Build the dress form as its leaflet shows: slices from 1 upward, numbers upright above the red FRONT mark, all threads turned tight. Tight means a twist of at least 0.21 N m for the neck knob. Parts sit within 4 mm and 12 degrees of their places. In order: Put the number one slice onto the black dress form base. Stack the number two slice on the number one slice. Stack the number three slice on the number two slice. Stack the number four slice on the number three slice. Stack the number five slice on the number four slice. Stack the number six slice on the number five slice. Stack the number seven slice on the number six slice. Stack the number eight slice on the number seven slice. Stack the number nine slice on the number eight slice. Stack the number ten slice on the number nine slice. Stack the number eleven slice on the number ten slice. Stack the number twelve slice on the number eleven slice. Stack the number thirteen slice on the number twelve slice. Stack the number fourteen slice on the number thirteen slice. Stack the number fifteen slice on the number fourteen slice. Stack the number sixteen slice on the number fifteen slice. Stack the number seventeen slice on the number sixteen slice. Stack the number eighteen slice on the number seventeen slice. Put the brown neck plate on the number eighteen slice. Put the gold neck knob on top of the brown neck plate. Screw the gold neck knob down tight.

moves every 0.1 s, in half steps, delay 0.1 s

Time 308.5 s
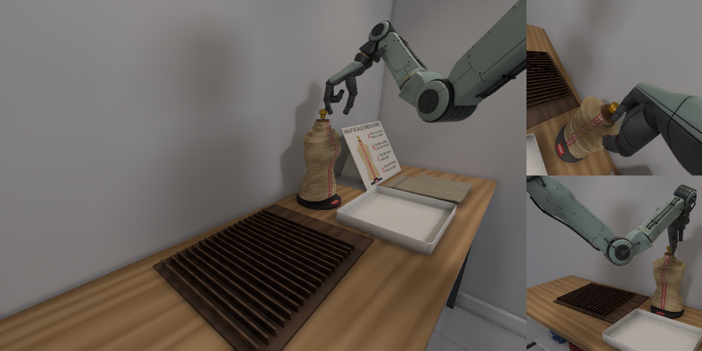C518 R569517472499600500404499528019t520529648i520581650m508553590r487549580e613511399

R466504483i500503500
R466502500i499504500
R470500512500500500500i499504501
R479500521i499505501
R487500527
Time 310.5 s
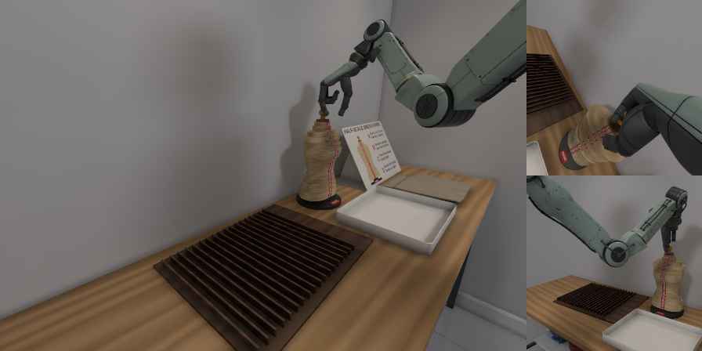C518 R563518469500600500404500527017t520529648i521578649m508553590r487549580e610511398

R486498528i498507501
R494500534i498508501
R508500537i497506501
R521502533
R530500521i499496500
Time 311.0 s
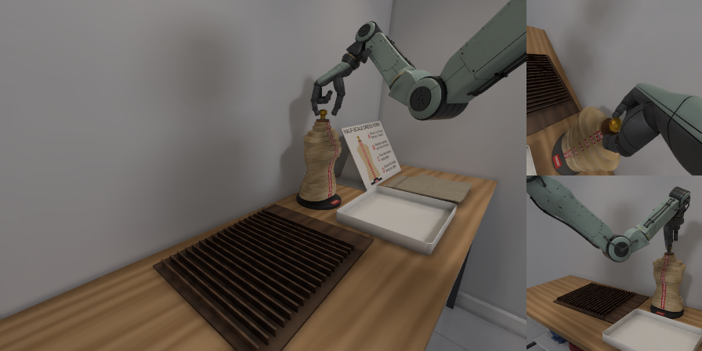C518 R559518474500600499403500526024t520529648i519590651m508553590r487549580e608507402

R534498509i500493499
R534498495i500490499
R533500482i501487498
R526500469i502483498
R513500456i502483498
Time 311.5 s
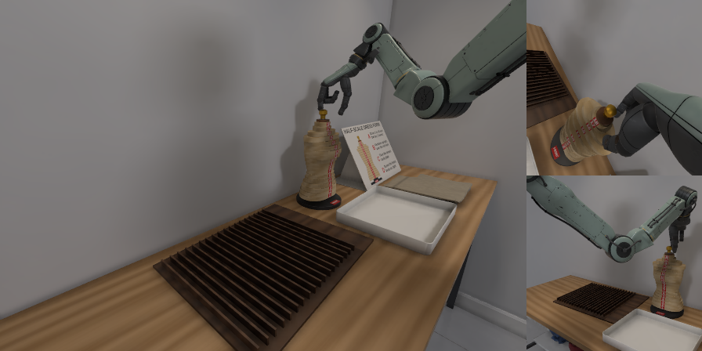C518 R567518477500600500404500528026t520529648i518594651m508553590r487549580e612508403

R493502453i501488498
R475502463i500498500
R468502484i499504501
R469502503i499506501
R476500513i499505501
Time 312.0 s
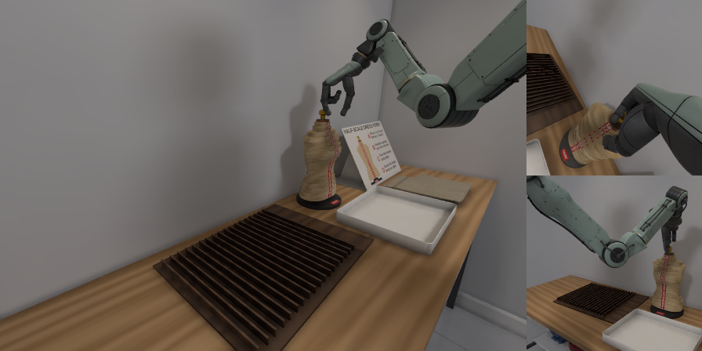C518 R563518468500600500404500527018t520529648i521578649m508553590r487549580e610511398

R480498520i499506501
R487498527
R495500535i498508501
R510500538i497506500
R522502534
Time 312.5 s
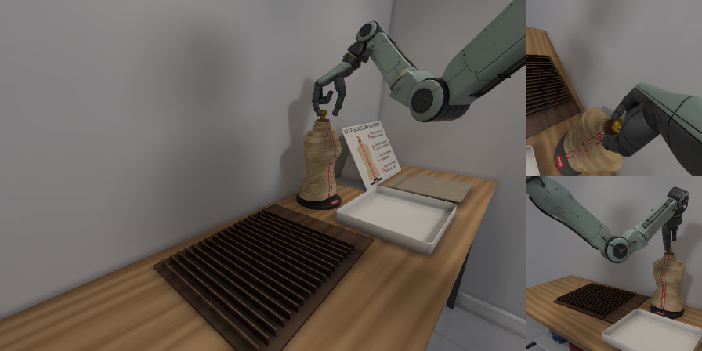C518 R559518473500600499403500526023t520529648i520588651m508553590r487549580e608507402

R531500526i499496499
R532498519i500493499
R523498511i500491499
R511500506i500491499
Ri500494499
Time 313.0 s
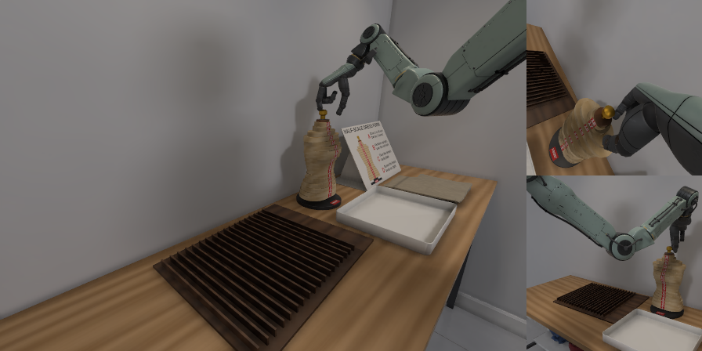C518 R565518479500600500404500527022t520529648i519587650m508553590r487549580e611505404

R501500501
Ri499500500
R500500500i500501501
Ri500502501
hold
R501500499
R511500486
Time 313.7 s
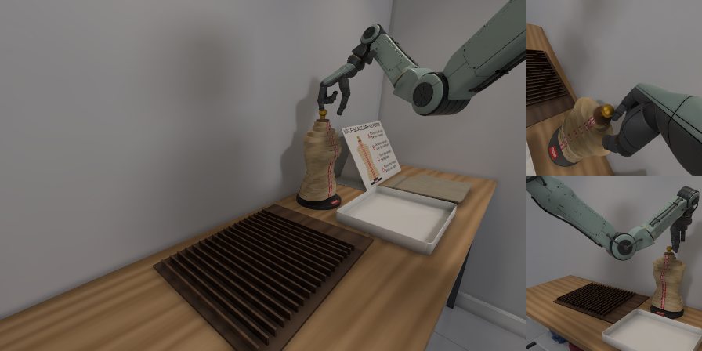C518 R565519480500600500404500527020t520529648i520584650m508553590r487549580e611505404

R521500470
R519500462
R505500456i501497499
R485500456
R472502466
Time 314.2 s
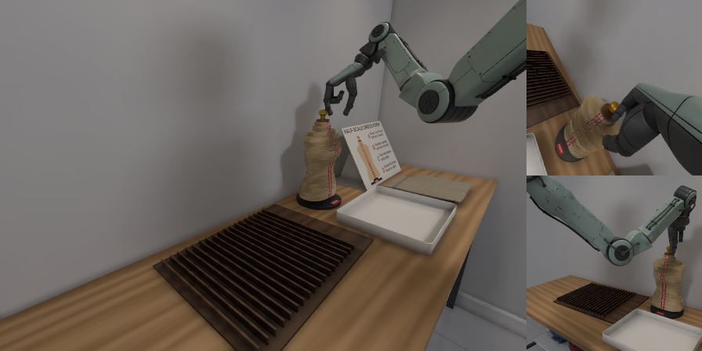C518 R570518473499600500404499528019t520529648i520581650m508553590r487549580e613510400

R466504483i499503501
R466502500i499504501
R470500512
R477500520i499504500
R487500527
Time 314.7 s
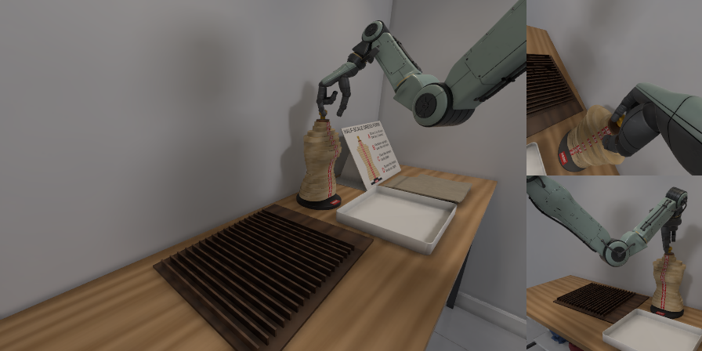C518 R561519470500600499404500526019t520529648i521581650m508553590r487549580e609510399

R496498532i497506501
R508500537
R520502534
R530500521i499495499
R532498507i500493499
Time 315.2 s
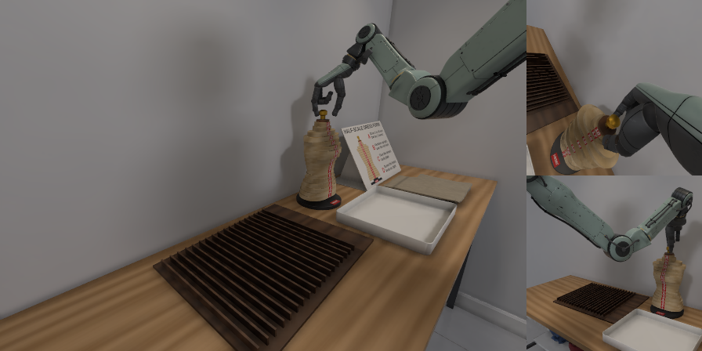C518 R561519477500600499404500526024t520529648i519592651m508553590r487549580e610506403

R533498493i500490499
R533498482i501487498
R526500469i502483498
R513500456i502483498
R493500453i501488498
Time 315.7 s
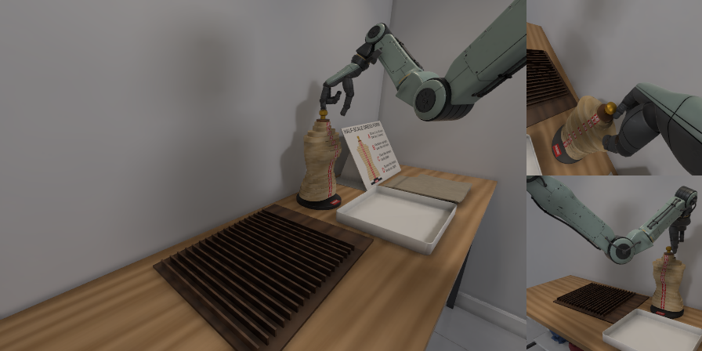C518 R568519476500600500404499529022t520529648i519587650m508553590r487549580e613509402

R473500464i500498499
R466502483i499505501
R470504501i499507502
R476502513i499506501
R480498520
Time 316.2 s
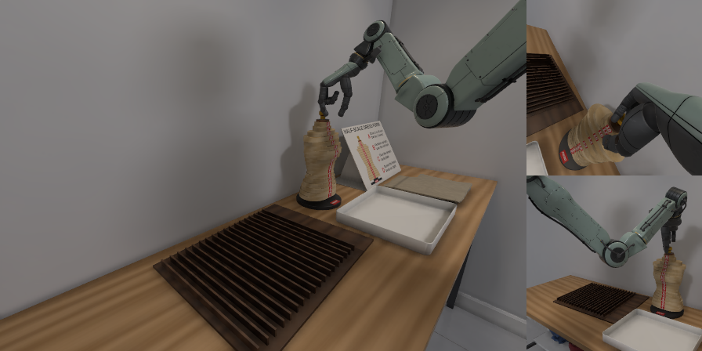C518 R563519469500600500404500527018t520529648i520580649m508553590r487549580e610512398

R487498527i499506501
R494498534i498508501
R508498537i497507501
R522500534
R531500523i498496499
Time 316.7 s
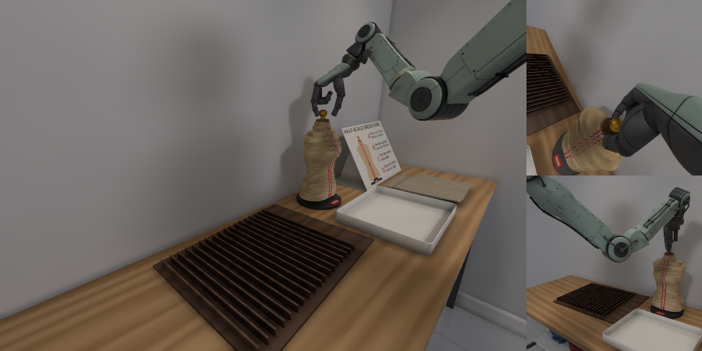C518 R559519474500600499403500526023t520529648i520590651m508553590r487549580e608507402

R534498509i500493499
R533498493i500490499
R533500482i501487499
R526500469i501484498
R513500456i502483498
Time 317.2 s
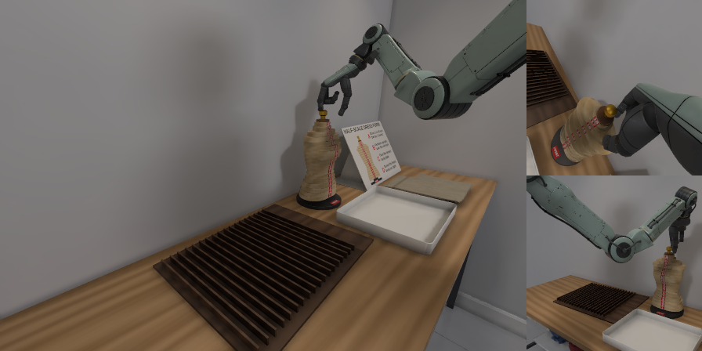C518 R568519477500600500404500528024t520529648i519591651m508553590r487549580e613509402

R492500452i501488498
R475502460i500497500
R475502469i499504501
R482502476i499506501
R476502490i499506501
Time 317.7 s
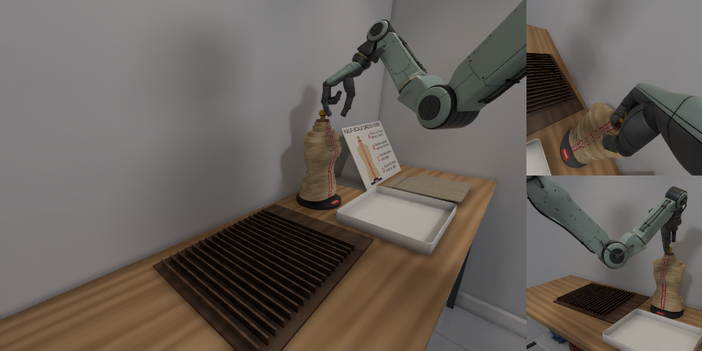C518 R565519467500600500404500527018t520529648i521578649m508553590r487549580e611513397

R465498507
R463498522
R471500531
R487502538
R501500535
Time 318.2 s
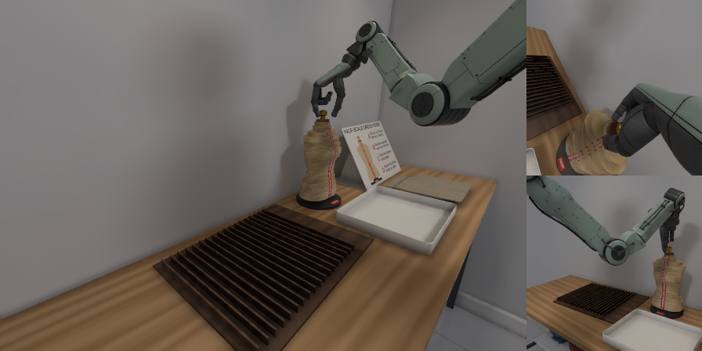C518 R557519470500600499404500527020t520529648i520584650m508553590r487549580e607510399

R505498523
hold
R499500501
hold
hold
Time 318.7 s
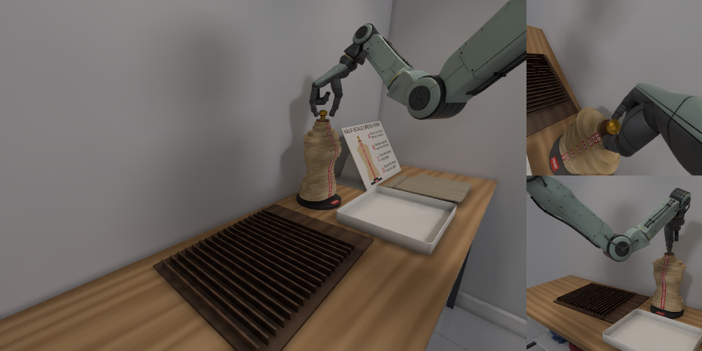C518 R557519475500600500404500527020t520529648i520584650m508553590r487549580e607507402

hold
hold
hold
Rt499502500i500497500
Rt500505500i501494500
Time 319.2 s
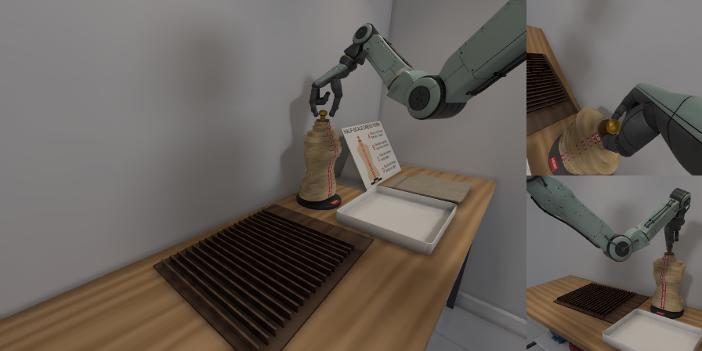C518 R557519475500600500404500527020t520529648i520584650m508553590r487549580e607507402

Rt500505500i501494500
Rt500504500i500499499
Rt500503500i500499499
Rt500503500
Rt500499500
Rt500503499i501495499m500500498r500500498
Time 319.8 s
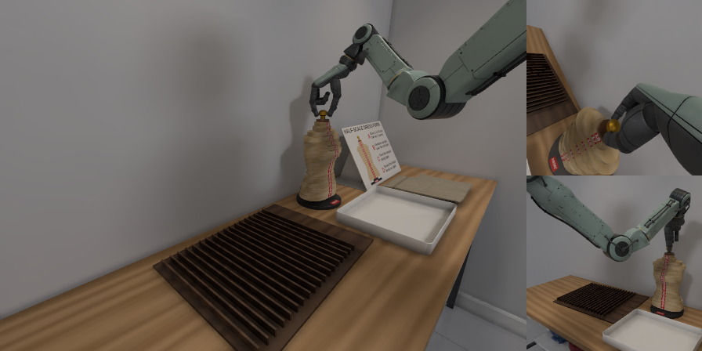C518 R557519475500600500404500527014t520534649i520581650m508553590r487549580e607507402

Ri501494499m500499496r500500496
hold
Rt500503499m500500496r500500496
R501498499m500500496r500500497
Rm500500496r500501497
Rm500500497r500501498
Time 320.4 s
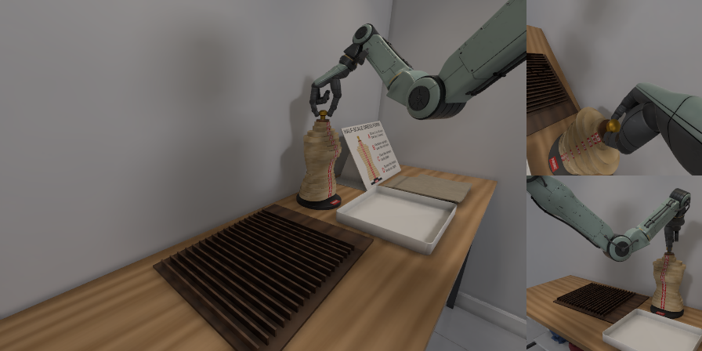C518 R557519475500600500404500527012t520535648i521580650m509552583r487549574e607507402

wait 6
Rt500502499i500498499m500500502r500500501
Rt500496500i500504500m500500503r500500503
Rt498495500i502504500m500500504
Rt491497500i508502500m500500503r500500503
Rt485503500i515497500m500500503r500500503
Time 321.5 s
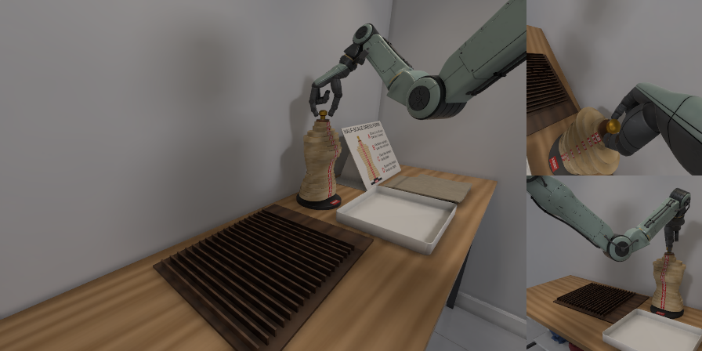C518 R557519475500600500404500527018t519532648i522584650m509552585r487550575e607507402

Rt483508500i517492500
Rt488510500i511491500m500501502r500500502
Rt496509500i503492500
Rt504509500i497492499m500500502r500500501
Rt507508500i495493499r500500501
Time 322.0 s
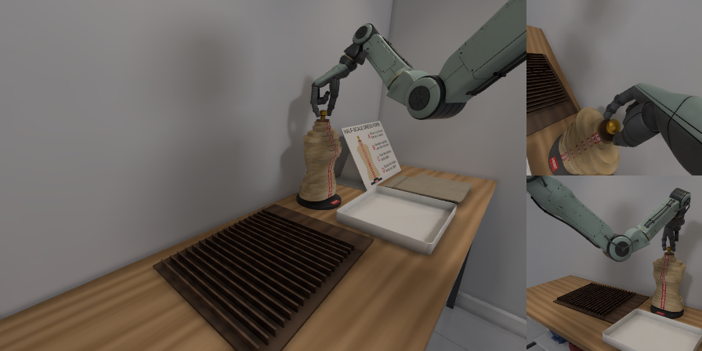C518 R557519475500600500404500527002t500542648i540574650m509553588r487550578e607507402

Rt506504500i496496499
Rt506503499i496498499r500500501
Rt507501500i496499499
Rt509501499i495500499
Rt511501499i494500499m500501501
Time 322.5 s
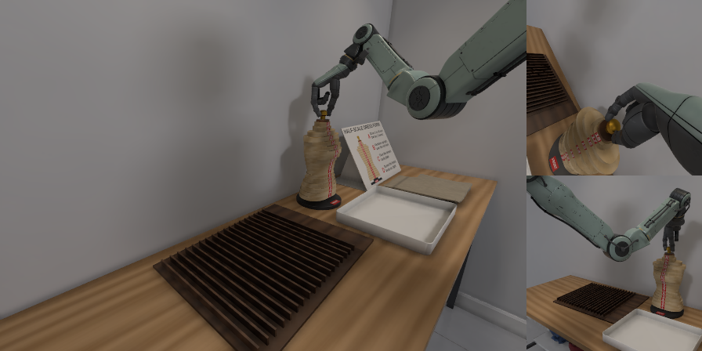C518 R557519475500600500404500527003t504541648i534573650m509552589r487550579e607507402

Rt512502499i492500499
Rt512503499i492498499r500500501
Rt510504499i493497499
Rt508505499i495495499
Rt503499500i496502500
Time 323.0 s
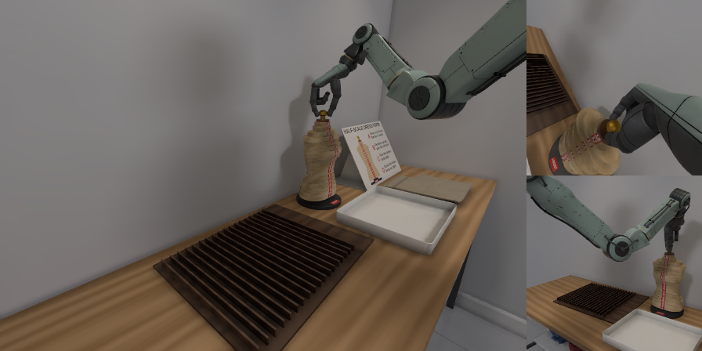C518 R557519475500600500404500527012t518536648i523580650m509553590r487550580e607507402

Rt501496500i498505500
Rt500495499i500505499
R500500500t494497500i505502500
Rt487501500i512498500
Rt483507500i517493500
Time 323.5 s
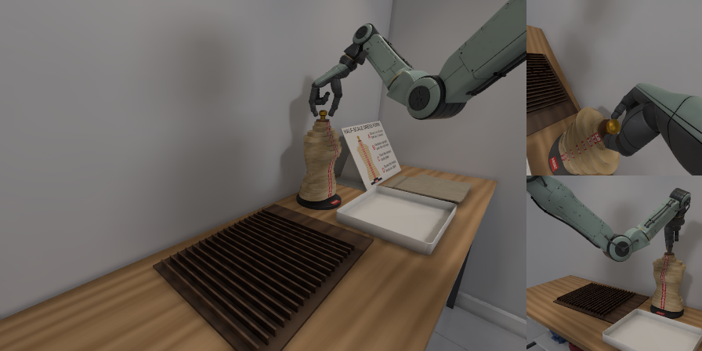C518 R557519475500600500404500527018t513532648i527584650m509553590r487550580e607507402

Rt485509500i514491500
Rt493509500i506492500
Rt501509499i499492499
Rt506508499i495492498
Rt507505500i496495499
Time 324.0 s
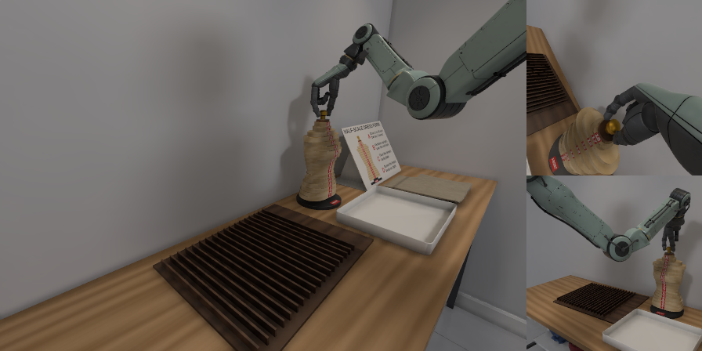C518 R557519475500600500404500527001t501543648i538572650m509553590r487550580e607507402

Rt506503500
Rt507502500i497499500
Rt508501499i495500499
Rt510501499i493500499
Rt511502499i492500499
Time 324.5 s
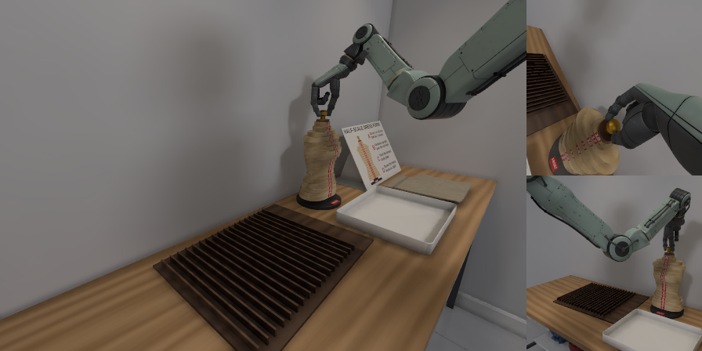C518 R557519475500600500404500527005t505540648i533574650m509553590r487550580e607507402

Rt511503499i492499499
Rt511504499i493497499
Rt510505499i494496499
Rt506499500i496501500
Rt503497500i498503500
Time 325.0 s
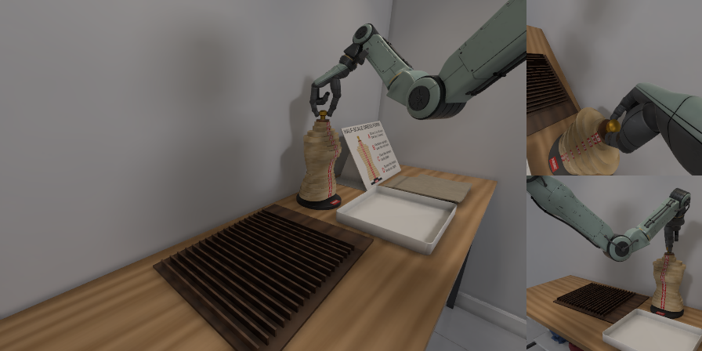C518 R557519475500600500404500527012t518536649i521580650m509553590r487550580e607507402

Rt501495499i500505499
Rt497496499i503504499
Rt490499500i509501500
Rt484505500i515495500
Rt483509500i516491500
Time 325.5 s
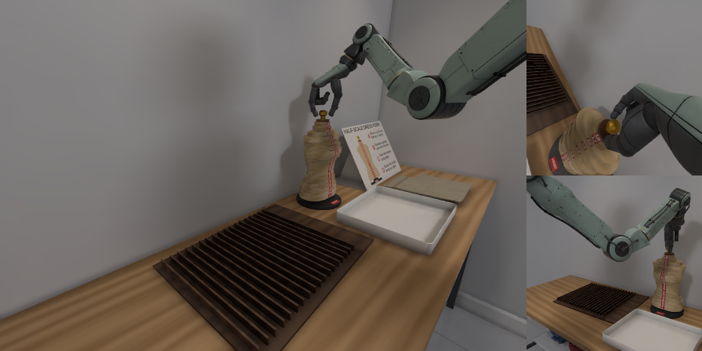C518 R557519475500600500404500527017t510532648i531583650m509553590r487550580e607507402

Rt490510500i510491500
Rt498509500i502492500
Rt505509500i496492499
Rt507507499i495493498
Rt506504500i496497499
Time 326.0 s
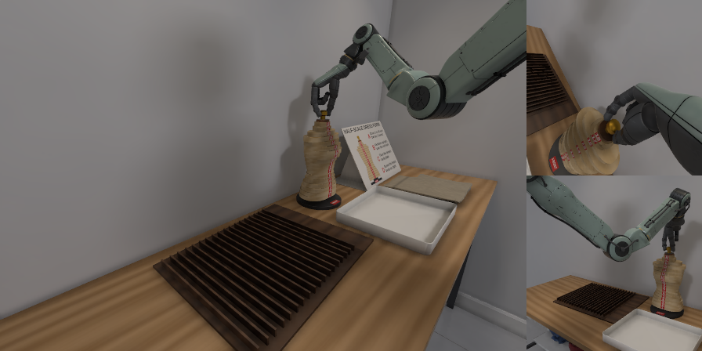C518 R557519475500600500404500527000t501543648i537571650m509553590r487550580e607507402

Rt507503500
Rt508502500i496499500
Rt509501499i494500499
Rt511501499i493500499
Rt512502499i492500499
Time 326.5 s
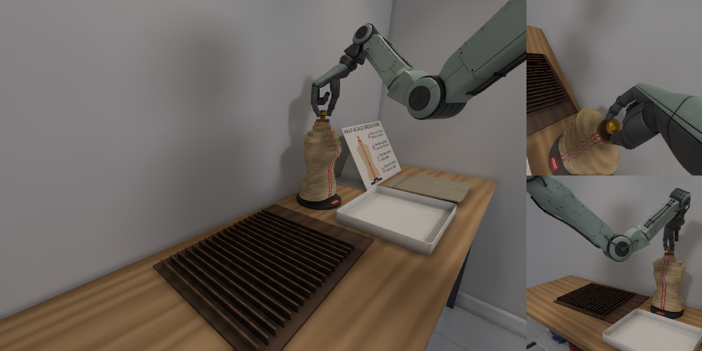C518 R557519475500600500404500527006t506539648i532575650m509553590r487550580e607507402

Rt511503499i492498499
Rt510505499i493497499
Rt508505498i495496499
Rt504498500i497503500
Rt502495500i499506500
